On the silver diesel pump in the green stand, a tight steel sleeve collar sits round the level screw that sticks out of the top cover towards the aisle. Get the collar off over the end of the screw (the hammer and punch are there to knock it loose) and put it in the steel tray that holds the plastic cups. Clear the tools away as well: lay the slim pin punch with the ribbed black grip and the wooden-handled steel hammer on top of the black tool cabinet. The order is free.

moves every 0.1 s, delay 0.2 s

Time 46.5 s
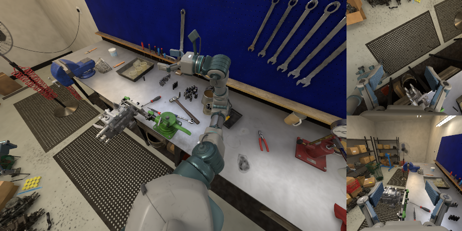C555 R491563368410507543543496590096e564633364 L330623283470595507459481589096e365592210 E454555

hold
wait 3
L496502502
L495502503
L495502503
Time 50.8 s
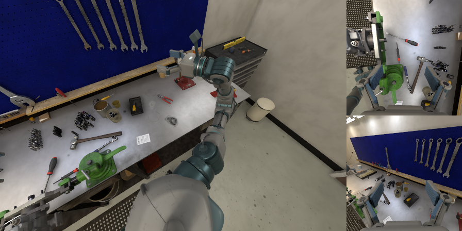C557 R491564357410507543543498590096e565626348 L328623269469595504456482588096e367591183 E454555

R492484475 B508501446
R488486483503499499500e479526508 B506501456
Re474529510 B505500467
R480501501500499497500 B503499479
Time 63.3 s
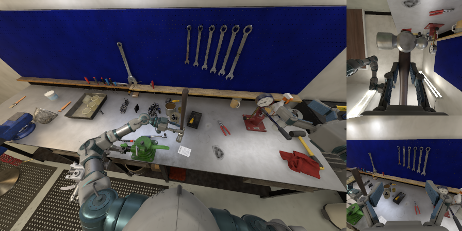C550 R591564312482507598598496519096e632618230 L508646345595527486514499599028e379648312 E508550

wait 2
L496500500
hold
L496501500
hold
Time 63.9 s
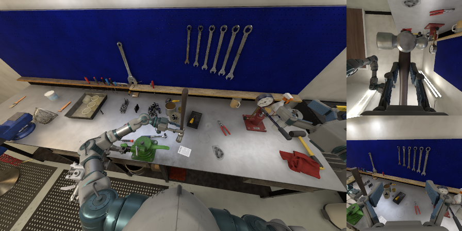C551 R591564312482507598598496519096e633618230 L508646345595527486514500599028e379648312 E508550

L496501501499500499500
hold
hold
R491491503501499498500
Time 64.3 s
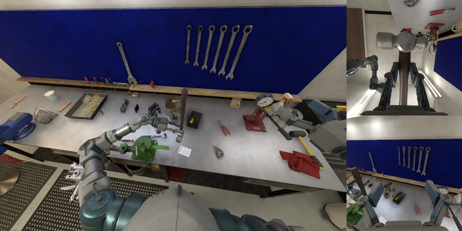C551 R591564312482507598598496519096e633618230 L507646345595527486514500599028e379648312 E508550

R488492505500498498500e498537533
R484502514496495498500e495540550
R480510521492493498500e491549574
R476508522492491497500e489546572
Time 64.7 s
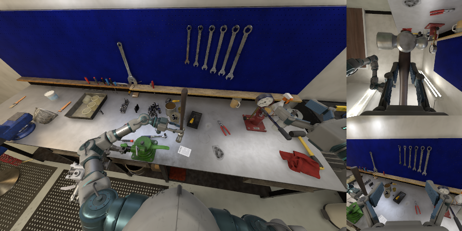C550 R590565313480508598598495521096e633618231 L507646345595527486514500599028e379648312 E508550

R473511525491489497500e488534550
R472513525490488496500e490527531
R470514523490486496500e492522520
R468512521491484496500
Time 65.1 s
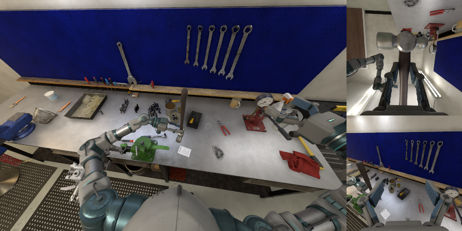C551 R585569319468516593594495533096e630625252 L507646345595527486514500599028e379648311 E508550

R467511521491483495500e496515508
R464512522491482494500e498509503
R462513520491481493500e500504499
R461512516492481493500e502499495
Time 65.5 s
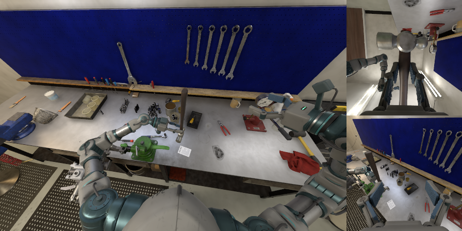C551 R574574327449531581583493555096e626624266 L507646345595527486514500599028e379648312 E508550

R460512513492481492500e504497493
R461512511492481492500e504493493
R462512509492481492500e504490492 Le523494520
R464512508493482491500e505487490
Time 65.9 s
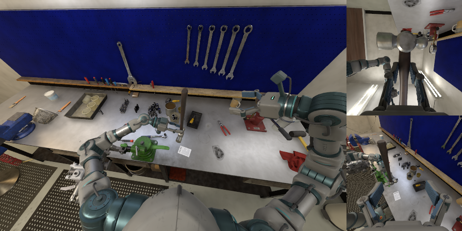C551 R557580333435547559564491577096e621618276 L507646345595527486514500599028e379648311 E508550

R467512507493484491500e504486491
R471510506493486491500e505485489
R475510505494487491500e506484487
R479509504494488491500e507483485
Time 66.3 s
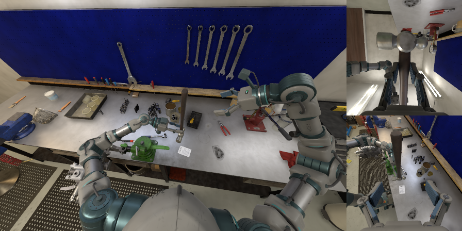C551 R543585336431563536540492591096e616607283 L508646345595527486514500599028e379647311 E508550

R483508504495491492500e508484483
R487507504495493493500e509486482
R490505504496494493500e509488482
R493504504497495493500e510489481
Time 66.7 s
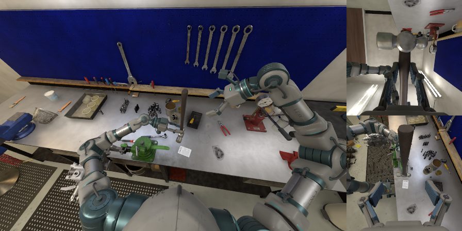C551 R535590338435574519524496597096e610594286 L508646345595527486514500599028e380648311 E508550

R496503503498496494500e512492480
R497501502498497495500e514496480
R498501502498499496500e515499481
R499501502499500497500
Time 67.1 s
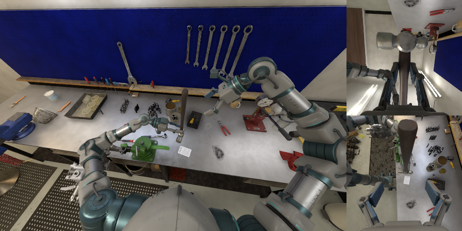C551 R533591340442581510516499599096e606584285 L508646345595527486514500599028e380647311 E508550

R499500501500499498500e518506483
Re519508483
R498500500500500499500
hold
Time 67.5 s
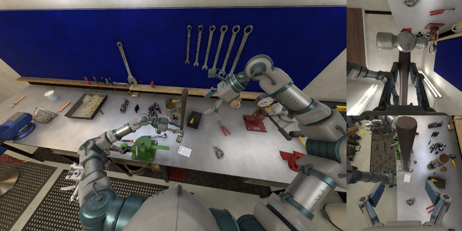C551 R534592340445583508514500599096e604579284 L508646345595527486514500599028e380647311 E508550

hold
hold
hold
R496499500
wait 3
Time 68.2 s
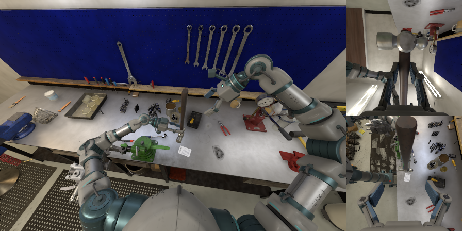C551 R533592340445583508514500599096e603578284 L508646345595527486514500599028e380647311 E508550

R488503503500500500489
R478506506500500500472
R469509509
R464510510500501499475
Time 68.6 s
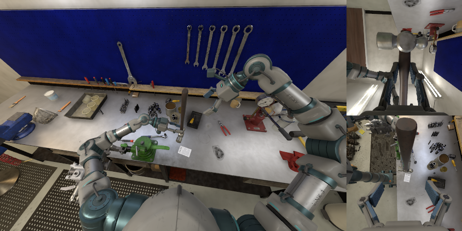C551 R532592341445583508514500599095e602578285 L508646345595527486514500599028e380647312 E508550

R465510508
R470507506501500500495
R475505505e515508493
R479503503
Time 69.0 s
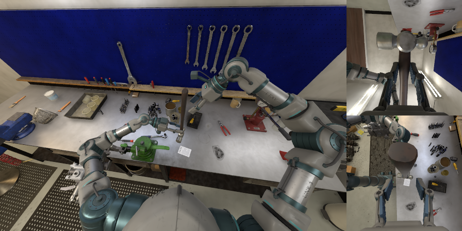C551 R518596344446584508515500599058e594577292 L508646344595527486514500599028e380647311 E508550

R484501502
R488501502
R492500501
R496500500500500500497
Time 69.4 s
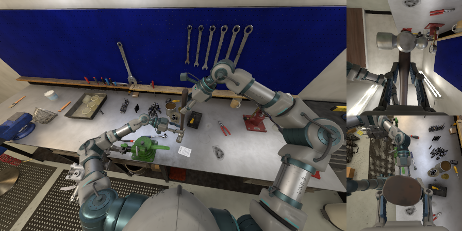C551 R510598346446583509515499599055e589576295 L508646344595527486514500599028e380647311 E508550

R498499500500500500497
R498499499500500500460
R498500499500500500460
R498500500500500500460
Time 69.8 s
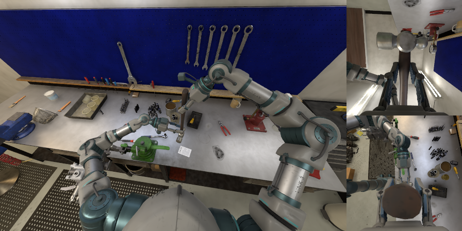C551 R509598346445583509515499599052e588576295 L508646344595527486514500599028e380647311 E508550

R498500500500500500471
hold
hold
L497501500500500499539
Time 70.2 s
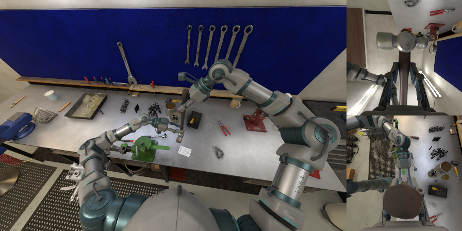C551 R509598346445583508515500599029e588576295 L508646344595527486515500599028e380647312 E508550

hold
hold
hold
hold
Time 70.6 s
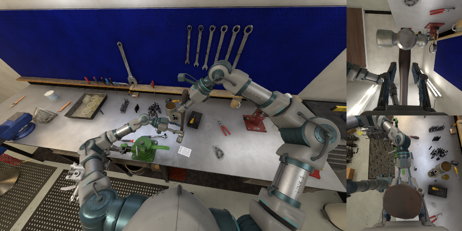C551 R509599346446583509515499599029e589576295 L508646344595526486514500599047e380647312 E508550

R498497500
hold
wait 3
R503497499 L492500501500500500497
R513497498 L484497502
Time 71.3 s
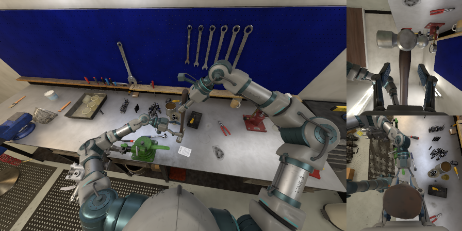C551 R508599346445583509515499599029e588576295 L508646344596526486514500599067e380648311 E508550

R524496496500501500500 L475493503499500500493
R534495495500503500500 L466489505
R537495496499508500500 L464488505
R534496499499514500500 L470491504
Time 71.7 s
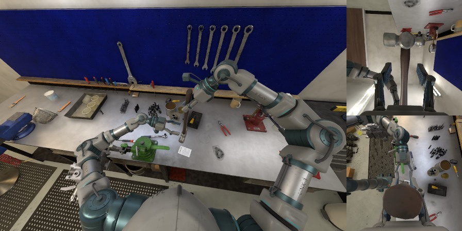C551 R515598345445583509515499599029e593577293 L503644345595526486514500599060e377646309 E508550

R528495502499517500500e541510463 L480495503
R523495504500518500500 L489499502
R520496505500519499500 L495502501500500499497
R519497505499519499500
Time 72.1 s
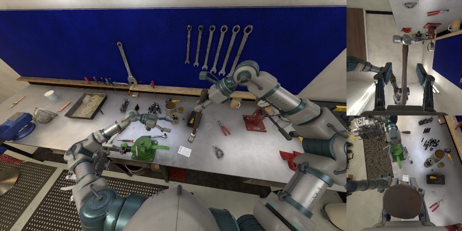C551 R530597345448583518533500594029e603578285 L492639347595527486514500599060e371643305 E508550

R520497505499519500500
R519497504500519500500
R520497504500519500500
R519496503499518499500
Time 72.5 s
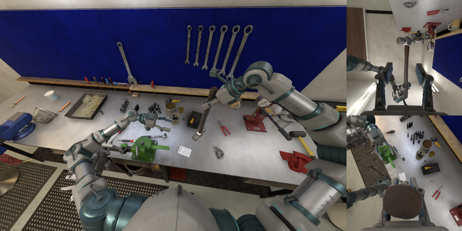C551 R539596348455584531558500582029e607576278 L491639347596526486514500599057e370643304 E508550

R520497504499519500500
R519497504499519500500e523511472
R519497504499519500500
R520496503500518499500
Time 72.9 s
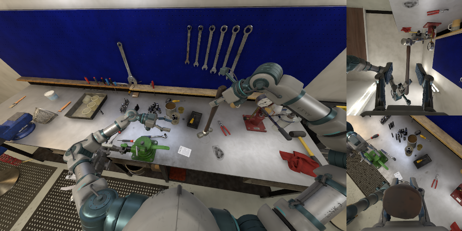C551 R549596350466584543578500562029e610575274 L491639347596526486514500599057e370643304 E508550

R520496503500518499500
R519497503499519500500
R519496504499519500500
R519496504500519500500
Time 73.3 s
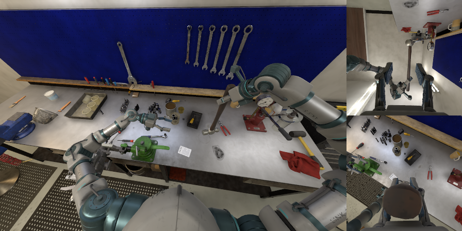C551 R557595351477584550591500542029e611573269 L491639347596526486514500599057e370643304 E508550

R520497504500519499500
R519497503499519500500e517511481
R517496502499517500500e516511482
R513496501500513500500e517513483
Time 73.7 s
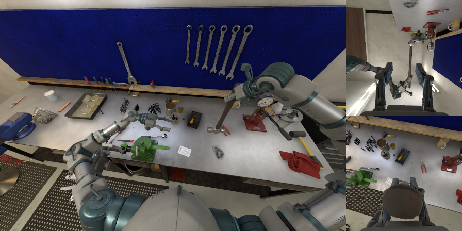C551 R568595354494584553599500511029e611572268 L491639347596526486514500599057e370643304 E508550

R508496501500509499500
hold
hold
hold
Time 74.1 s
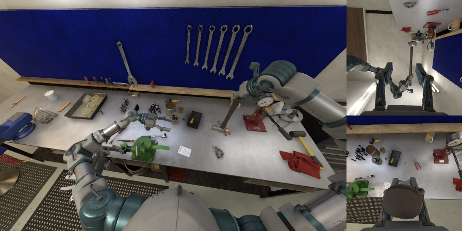C551 R575594355505584553600500490029e609569267 L491639347596526486514500599057e370643304 E508550

hold
hold
L495503500
R496496499
hold
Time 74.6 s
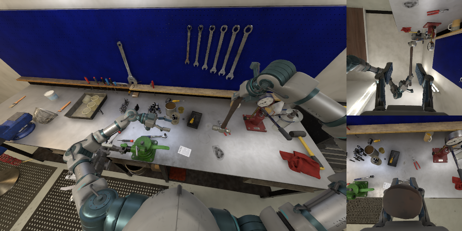C551 R575594355506585553599500490029e609569267 L491639347596526486514500599057e370643304 E508550

hold
hold
hold
L496503500500501500500
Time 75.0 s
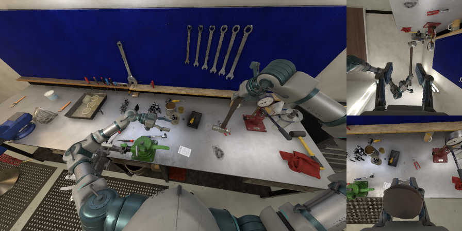C551 R575594355506585553599500490029e609569267 L491639347596526486514500599057e370643304 E508550

L495505501503501501500
L494508503507502502500
L493510504510503503500e519494522
L492513504513504504500e518492522
L490516505517505505500e518491522
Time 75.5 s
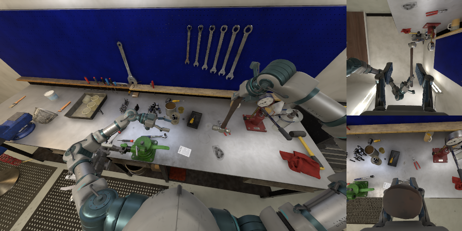C551 R575594355506585553599500490029e609569267 L490640348595528486516495599057e370643304 E508550

L487518507520507505500e518491522
R497497499 L485520509523509506500e517489522
L482523510526510508500e517487522
L480524511528512509500e516487521
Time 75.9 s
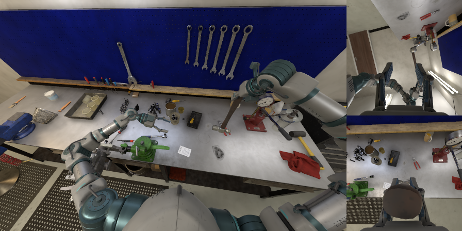C551 R575594355506585553599500490029e609569267 L488646350592537487525472593057e369640305 E508550

L477525512529514510500e517489521
L474526513530517511500e515486520
L470526514530519512500e515485520
L466526515530521513500e514484519
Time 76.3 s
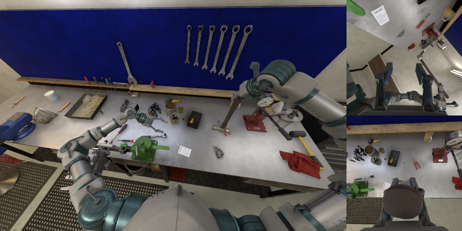C551 R575594355506585553599500490029e609569267 L481655354584553490544442569057e368635305 E508550

L463525515530523514500e514486518
L460524515529526515500e513485517
L457523515527528516500e513485517
L454521514525529516500e512484516
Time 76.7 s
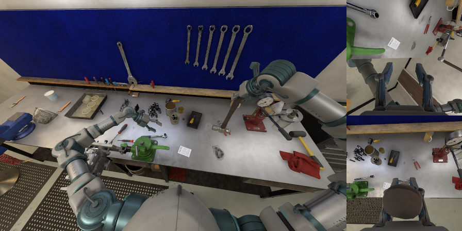C551 R575594355506585553599500490029e609569267 L468665361570571495570432521057e366630304 E508550

L452519513523530517500e511483515
L450517512520530517500e510485513
L449514511517531517500e510485513
L449512510514531517500e510485513
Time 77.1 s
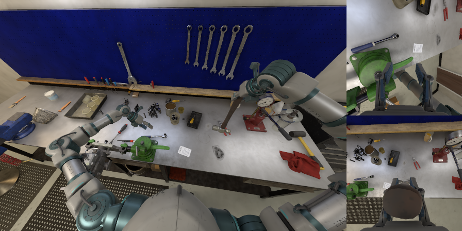C551 R575594355506585553599500490029e609569267 L449674367551586500580453464057e365624303 E508550

L450511508512530517500e508486511
L451507507509529516500e508487512
Re519517486 L452506505506528515500e508486510
L455505503504527514500e508487510
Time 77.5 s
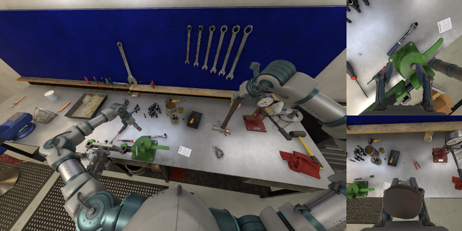C551 R575594355506585553599500490029e609569267 L428679371529596503562484423057e363620302 E508550

L458503502502525513500e507487508
L461502501501522512500e507489509
L465501500500519510500e507490509
L470501500499517509500e507488508
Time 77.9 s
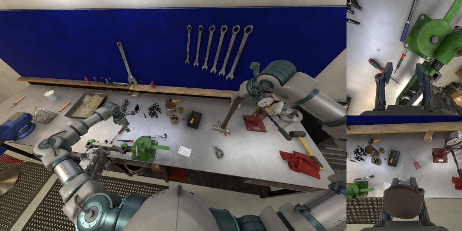C551 R575594355506585553599500490029e610569267 L409681373509600503528500404057e362617300 E508550

L474501499498515508500e507488508
L479500499498512506500
L483501500498509504500
L488501500499506503500
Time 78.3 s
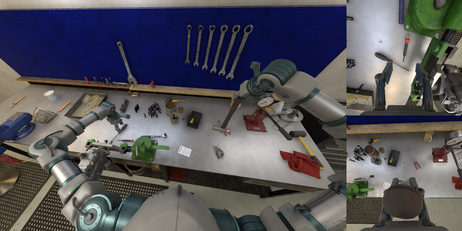C551 R575594355506585552599500490029e609569267 L396680373496600502502502400057e361614298 E508550

L494501500499503502500
hold
L499502500
hold
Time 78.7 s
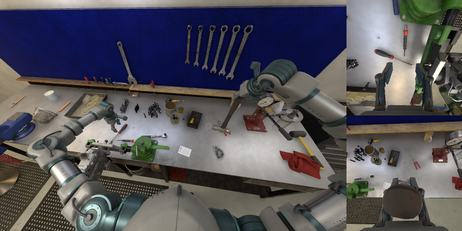C551 R575594355506585553599500490029e610569267 L391680372491600501492500400057e361614298 E508550

L499502500500500499500
L499504501
L499514501
L500525500500500499494
L500537500
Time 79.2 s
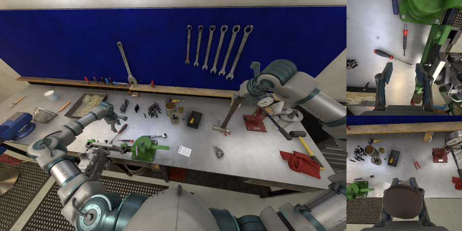C551 R575594355506585553599500490029e610569267 L390681373491600501492500400057e361614298 E508550

L500544501500501499491
L501548501
L501548500500501499497e514507518
L501547500e515507518
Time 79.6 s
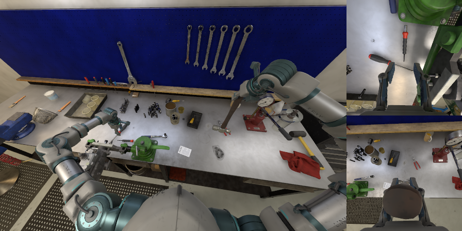C551 R575594355506585553599500490029e610569267 L391697372491600501492500400047e363619300 E508550

L501545500e516508518
L500541500
L500536500500500499497
L500531500
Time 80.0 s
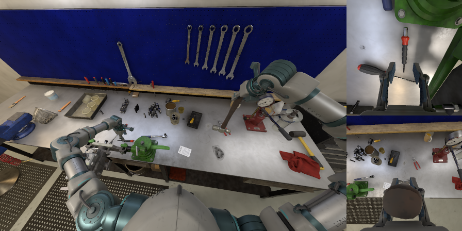C551 R575595355506585553599500490029e610570266 L392716372492600500492500400044e367625305 E508550

L500525501
L499522501
L499519501
L499516501
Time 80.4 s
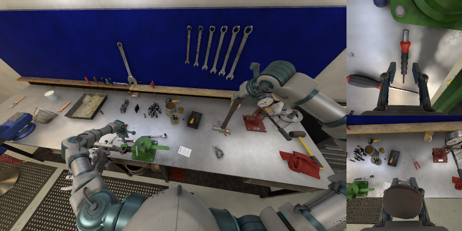C551 R575595355506585553599500490029e610570266 L392728372492600500492500400041e371632308 E508550

L499512501
hold
hold
hold
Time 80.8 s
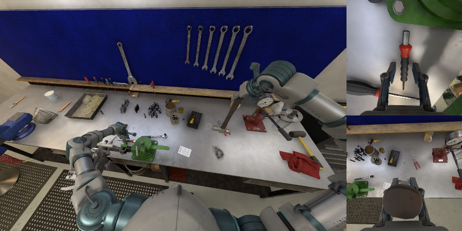C551 R575595355506585553599500490029e610570266 L392733372492600500492500400041e373635310 E508550

L499503501500500500460
hold
hold
hold
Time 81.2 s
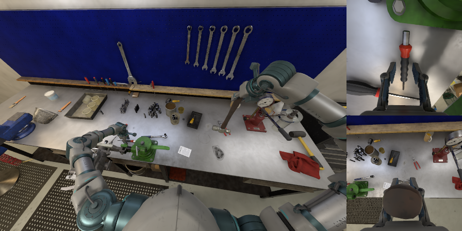C551 R575595355506585553599500490029e610570267 L392733372492600501492500400038e373635310 E508550

hold
hold
hold
hold
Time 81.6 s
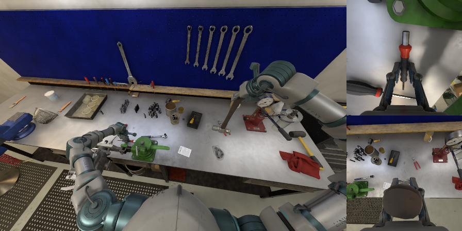C551 R575595355506585553599500490029e610570267 L392733372492600501492500400021e373635310 E508550

hold
hold
L500503502
hold
L500503501
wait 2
L499501501
L499490501
L499477501
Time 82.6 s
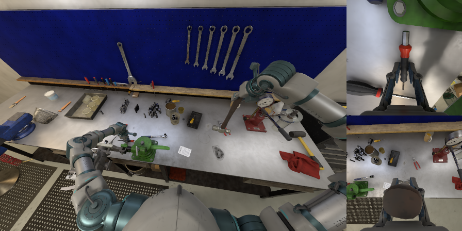C551 R575595355506585553599500490029e610570267 L392733372492600501492500400021e373635310 E508550

L499464500
L499455500499500499500
L498450500
L498450500
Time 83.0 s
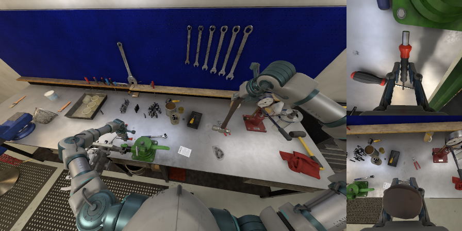C551 R575595355506585553599500490029e610570266 L393721372492600501492501400021e369630307 E508550

L498451500e497474499
Re518516486 L498451501e500474500
L500451500
L504451500500500499500
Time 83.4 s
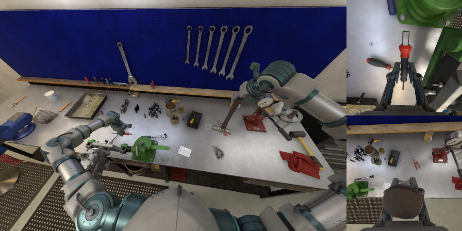C551 R575595355506585553599500490029e610570266 L392699372492600501491501400021e364621302 E508550

L513453499502500499500
L523457497504500498500
L534466496506501498500
L543476495508502497500
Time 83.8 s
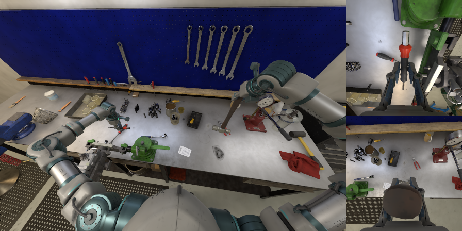C551 R575595355506585553599500490029e610569266 L397677372492600504491504400021e361614297 E508550

L550485494509502497500e516484520
L552490494510502497500e519484524
L553492494511502496500e524484529
L553493493511502496500
